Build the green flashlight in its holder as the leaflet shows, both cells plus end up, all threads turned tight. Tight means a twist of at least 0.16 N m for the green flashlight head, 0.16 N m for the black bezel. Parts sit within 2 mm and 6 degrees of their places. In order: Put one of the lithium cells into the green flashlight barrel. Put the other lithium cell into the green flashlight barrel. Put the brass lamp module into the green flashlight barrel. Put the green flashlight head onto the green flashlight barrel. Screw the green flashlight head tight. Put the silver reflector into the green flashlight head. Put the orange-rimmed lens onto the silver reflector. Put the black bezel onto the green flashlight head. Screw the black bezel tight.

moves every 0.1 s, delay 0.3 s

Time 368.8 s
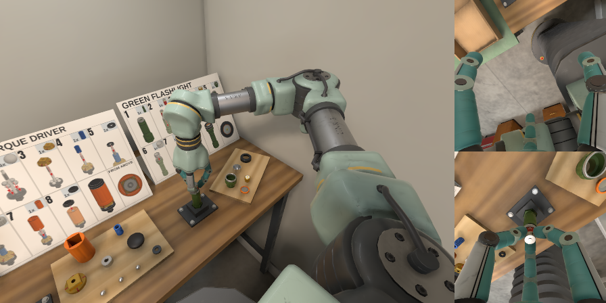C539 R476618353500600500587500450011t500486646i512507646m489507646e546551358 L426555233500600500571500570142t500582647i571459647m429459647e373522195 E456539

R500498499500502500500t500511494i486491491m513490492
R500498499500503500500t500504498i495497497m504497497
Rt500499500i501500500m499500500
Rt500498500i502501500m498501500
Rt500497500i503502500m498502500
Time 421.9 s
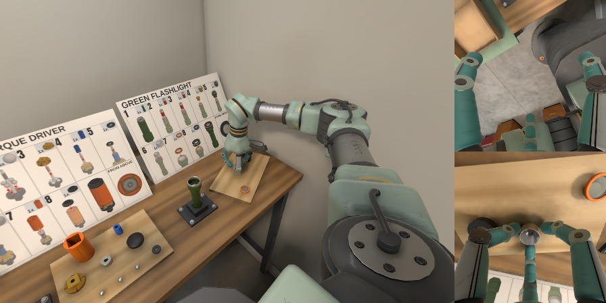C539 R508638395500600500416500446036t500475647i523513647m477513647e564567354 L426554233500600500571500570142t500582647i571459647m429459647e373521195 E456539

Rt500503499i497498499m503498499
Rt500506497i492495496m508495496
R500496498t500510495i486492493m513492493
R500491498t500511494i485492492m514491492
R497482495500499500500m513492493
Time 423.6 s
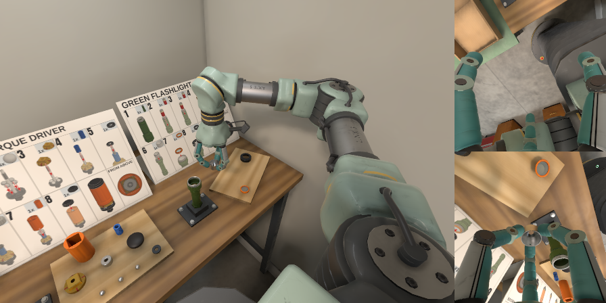C539 R488610369500600500471500404025t500481646i518511646m481510646e558556356 L426554233500600500571500570142t500582647i571459647m429459647e373521196 E456539

R482500475499480500500
R490506485500487500500
R496505493500493500500t500510496m514493493
hold
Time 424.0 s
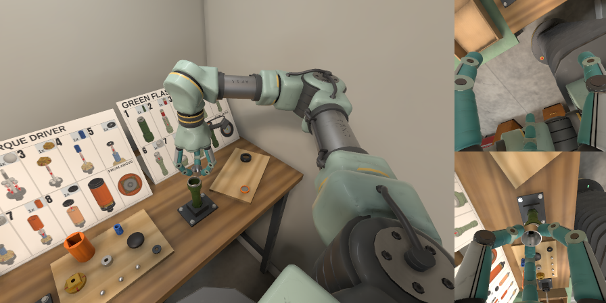C539 R477604355500600500507500400025t500481646i518511646m481510646e549552358 L426554233500600500571500570142t500582647i571459647m429459647e373521196 E456539

hold
hold
hold
hold
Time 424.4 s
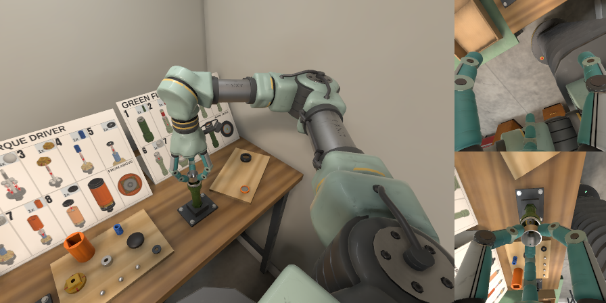C539 R475606353500600500516500401025t500481646i519511646m481510646e546552358 L426554233500600500571500570142t500582647i571459647m429459647e373521196 E456539

hold
R501499499
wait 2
R501502499
R501504500
R501506500
R500505501
R500504500
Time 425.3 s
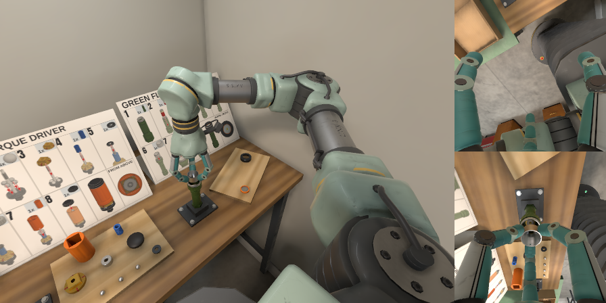C539 R476606353500600500516500401025t500481646i519511646m481510646e546553358 L426554233500600500571500570142t500582647i571459647m429459647e373521196 E456539

R500504499
R500504498e497498500
R501504498e497498500
Re498499500
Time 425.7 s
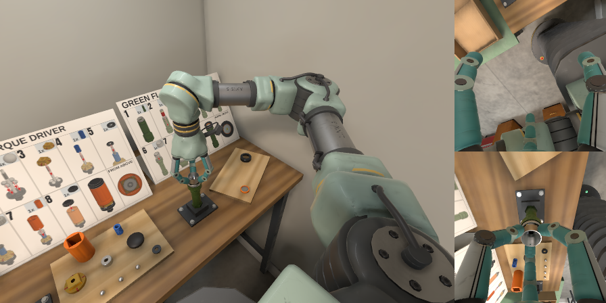C539 R476608354500600500516500401025t500481646i519511646m481510646e546554358 L426554233500600500571500570142t500582647i571459647m429459647e373521196 E456539

hold
hold
hold
hold
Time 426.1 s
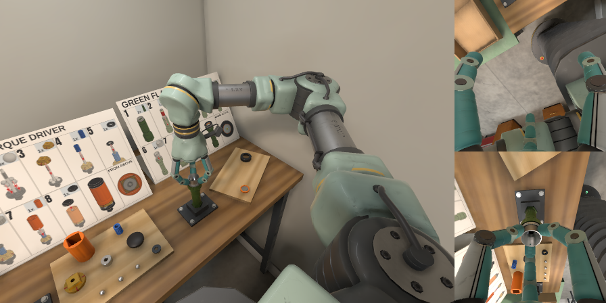C539 R476609353500600500516500401025t500481646i519511646m481510646e546553358 L426554233500600500571500570142t500582647i571459647m429459647e373521196 E456539

R500499499500502500500t500505498i493496497m507497497
R500499499500503500500t500499500i499500500m501500500
Rt500498500i501501500m499501500
Rt500497500i502501500m498501500
Rt500497500i503502500m497502500
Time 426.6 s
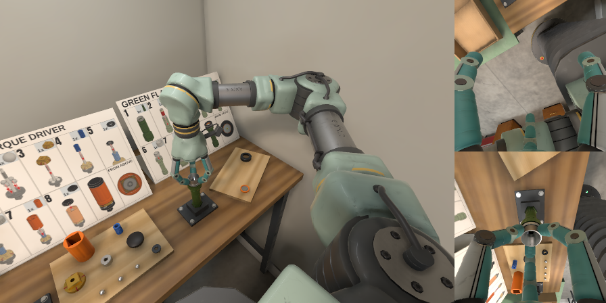C539 R476609353500600500515500401026t500481646i519511646m481511646e546553358 L426554233500600500571500570142t500582647i571459647m429459647e374521196 E456539

Rt500494500i505503500m495503500
Rt500494500i505503500m496502500
Ri502502500
hold
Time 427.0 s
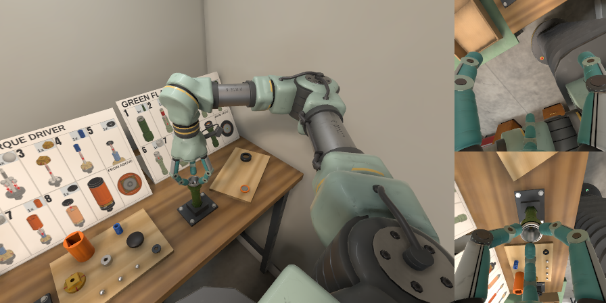C539 R476609353500600500513500401033t500477647i521512646m478512647e546553358 L426554233500600500571500570142t500582647i571459647m429459647e374521195 E456539

Rt500497501i502501501m498502501
Rt500484504i513507504m487508504
Rt500467504i530517504m470517504
Rt500458501i540523500m460523500
Rt500464497i535520496m465520496
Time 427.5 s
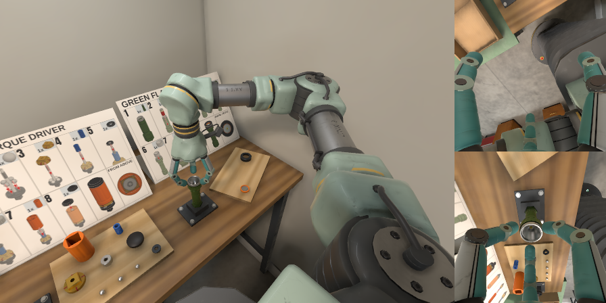C539 R476609353500600500513500401043t500470647i525515647m474515647e546553358 L426554233500600500571500570142t500582647i571459647m429459647e374521196 E456539

Rt500478496
Rt500487497
Rt500493498
hold
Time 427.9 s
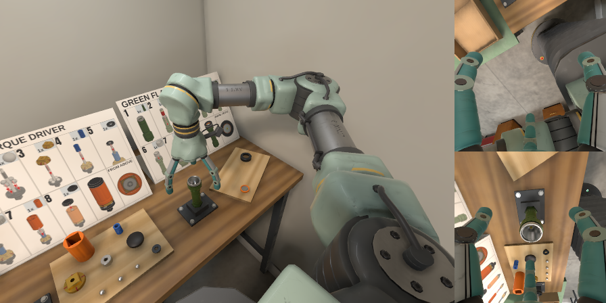C539 R476609353500600500513500401134t500426649i565538649m434538649e546553358 L426554233500600500571500570142t500582647i571459647m429459647e374521195 E456539

Rt500500499
R505496501500499500500t500510500i493496500m507496500
R513490504500497500500t500513500i489494500m510494500
R525487508500491500500t500512500i490494500m510494500
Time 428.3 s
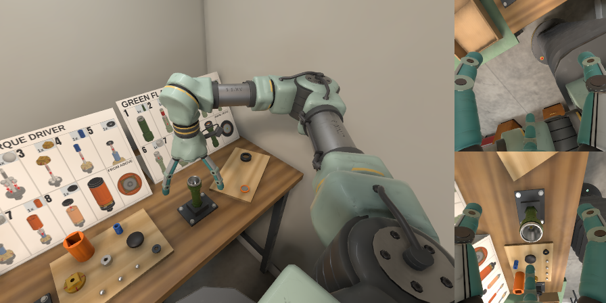C539 R476609353500600500513500401142t500417647i571541647m429541647e546553358 L426554233500600500571500570142t500582647i571459647m429459647e374521195 E456539

R537488513500482500500t500509500i491495500m509495500
R546495517500473500500t500506500i490494500m510495500
R552504520500468500500t500505500i490494500m510495500
R553514520500465500500t500505500i490494500m509495500
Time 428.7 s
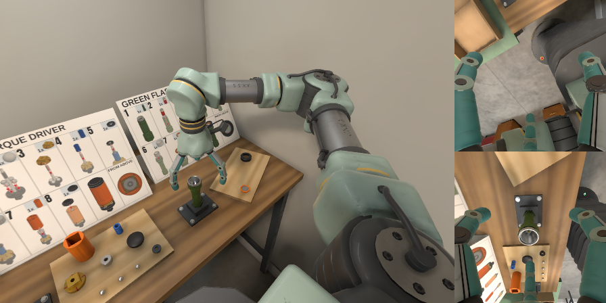C539 R481607355500600500519500402123t500430647i560535647m439535647e550552358 L426554233501600500571500570142t500582647i571459647m429459647e374521195 E456539

R551524519500464500500t500507500i490494500m509494500
R546532518501463500500t500508500i490494500m510494500
R541540515501464500500t500508500i490494499m510494500
R533544512501466500500t500508500i490494494m510494496
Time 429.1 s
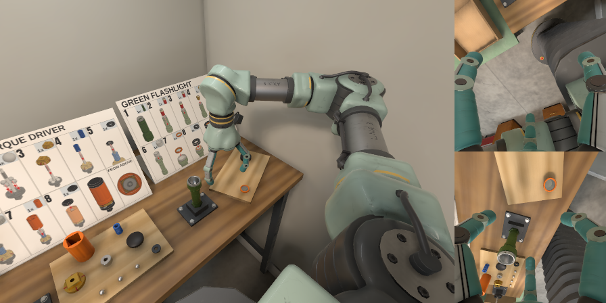C539 R498609363500600499554500416102t500437647i549528647m450529647e565551354 L426554233500600500571500570142t500582647i571459647m429459647e373521196 E456539

R523543508500469500500t500508500i489494490m510494492
R514537504500475500500t500509500i489494487m510494488
R506529501501481500500t500511496i491495491m510494489
R502519499501487500500t500512492i497498495m504498494
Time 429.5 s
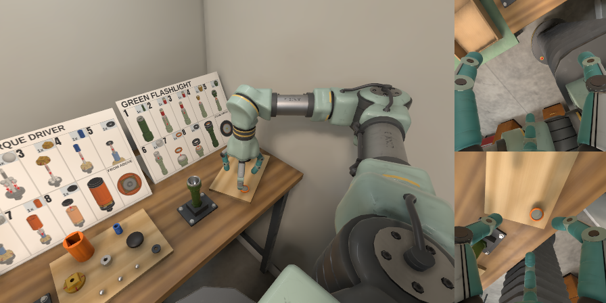C539 R511623368500600500584500445076t500447647i536521644m462521645e578556349 L426554233500600500571500570142t500582647i571459647m429459647e373521195 E456539

R501509499t500512489i497498499m504498497
Rt500512490m503499499
Rt500508497i497498499m501499499
Rt500501501i494497497m505497497
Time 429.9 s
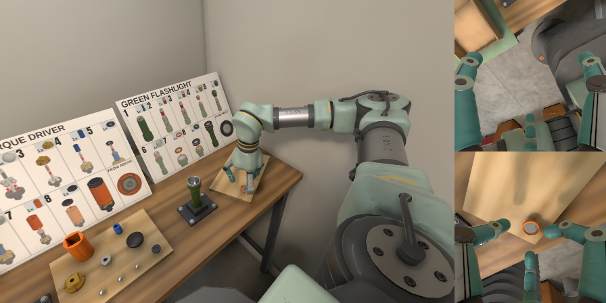C539 R513633369500600500594500465052t500461641i527515633m473516634e579558348 L426554233500600500571500570142t500582647i571459647m429459647e373521195 E456539

Rt500497501i500500499m501499500
Rt500500496
R499500499t500503496i503502501m499501501
R499505499t500500498i500500501m501500499
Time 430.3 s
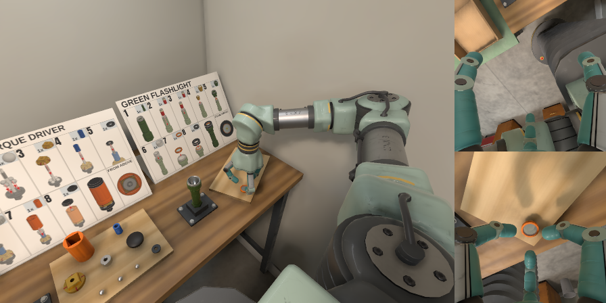C539 R514633369500600500594500466042t500470636i524513632m475514632e579559348 L426554233500600500571500570142t500582647i571459647m429459647e373521195 E456539

R500511499t500501500i496498499m504498498
R500515498t500502499i499500500m501500500
R500516498t500505498i498499499m502498499
R500513498t500502499i502501501m497501501
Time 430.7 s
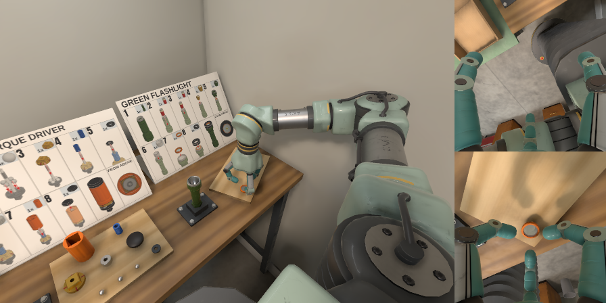C539 R513634369500600500594500466042t500469633i524514632m476514632e579559348 L426554233500600500571500570142t500582647i571459647m429459647e373521195 E456539

R500508499i502501501
Rt500499501
R500500499
hold
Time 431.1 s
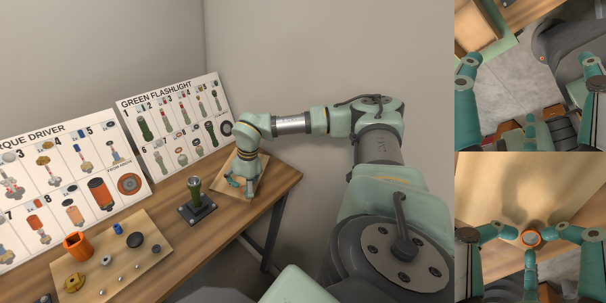C539 R513640369500600500594500466038t500473632i523513632m477513632e578561348 L426554233500600500571500570142t500582647i571459647m429459647e373521195 E456539

Rt500505500i496498500m503498500
Rt500506500i496497500m504498500
Ri496497500
Rt500503500i496497500m504498500
Rt500502500i496498500m504498500
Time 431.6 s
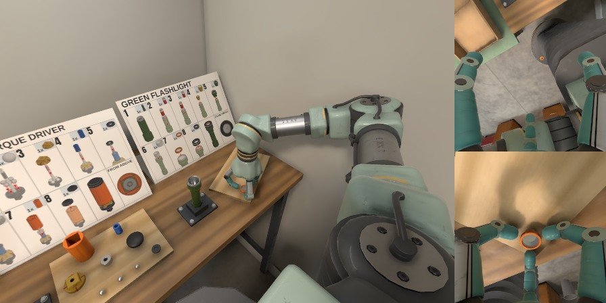C539 R513641369500600500594500466037t500474633i523513633m476513632e578561348 L426554233500600500571500570142t500582647i571459647m429459647e373521195 E456539

Rt500502500i495498500m504498500
Rt500499499i499499499m501500499
Rt500501498i496498497m503498498
Rt500502498i494497496m505497497
hold
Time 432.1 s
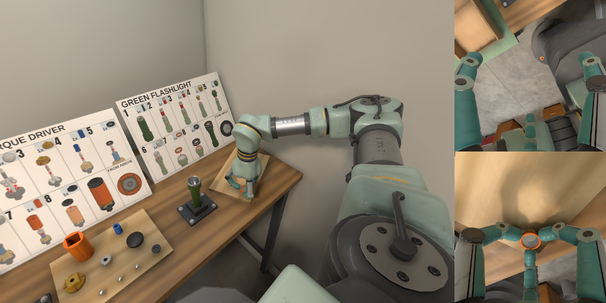C539 R513641369500600500594500466028t500478633i519511633m480511633e578561348 L426554233500600500571500570142t500582647i571459647m429459647e373521195 E456539

Rt500504499
Rm505498498
Ri495497498
Rt500502499i496497498
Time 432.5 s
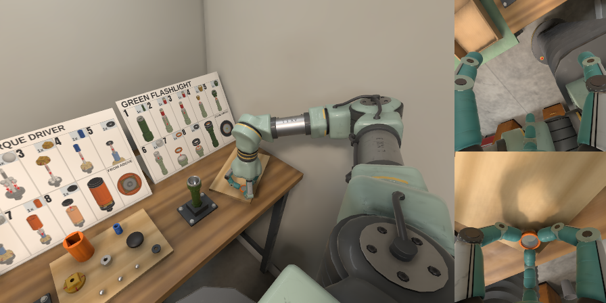C539 R513641369500600500594500466027t500478632i518510632m481510632e578561348 L426554233500600500571500570142t500582647i571459647m429459647e373521195 E456539

Ri497498498m504499498
R500496499
R500493499
R500489499
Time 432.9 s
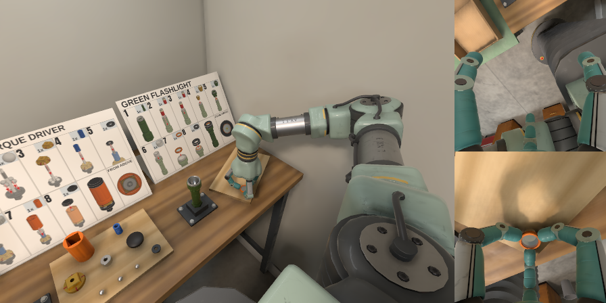C539 R513641369500600500594500466027t500478632i518510632m481510632e578561348 L426554233500600500571500570142t500582647i571459647m429459647e373521195 E456539

R500487498
R500486498
R500484498
R497479498500498500500
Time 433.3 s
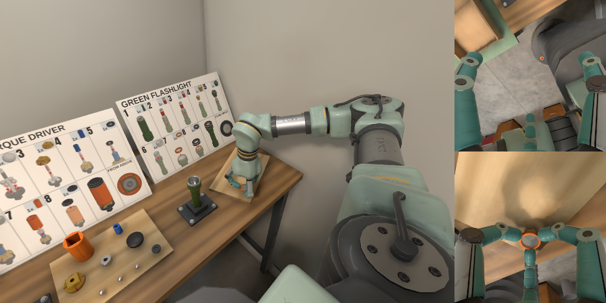C539 R513639369500600500594500466027t500478632i519510632m481511632e578561348 L426554233500600500571500570142t500582647i571459647m429459647e373521195 E456539

R492472495500495500500
R482464491500486500500e488487507 Le500501501
R471457486500474500500
R461454483500463500500
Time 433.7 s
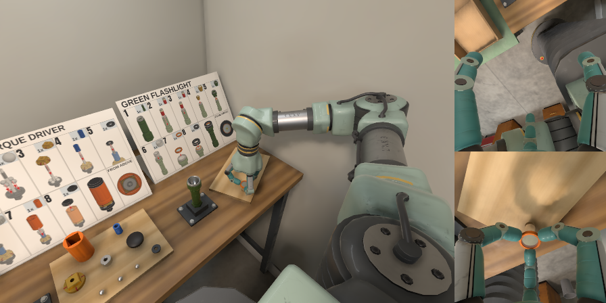C539 R513634369500600500594500466027t500478632i519510632m481511632e579559348 L426554233500600500571500570142t500582647i571459647m429459647e373521195 E456539

R455454480500457499500
R451457478500455499500
R449460477500455500500i496497498m504497498
R450469477500457500500i495497498
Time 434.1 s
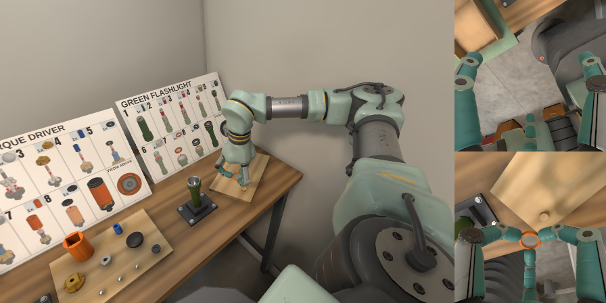C539 R505621366499600500600501491027t500478632i519510632m481511632e573554350 L426554233500600500571500570142t500582647i571459647m429459647e373521196 E456539

R453480478500462500500t500503499m505497497
R460492481500469500500t500503498
R470502486500476500500t500503499i496498498m504498498
R482506491500484501500t500502499i497498498
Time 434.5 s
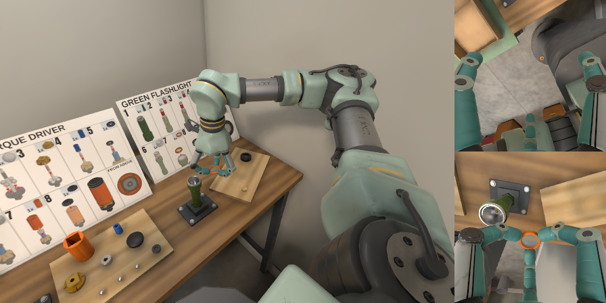C539 R488608358500600500590500543027t500478632i519510632m481510632e558547356 L426554233500600500571500570142t500582647i571459647m429459647e373521196 E456539

R492505495
hold
hold
R501499499500500500500
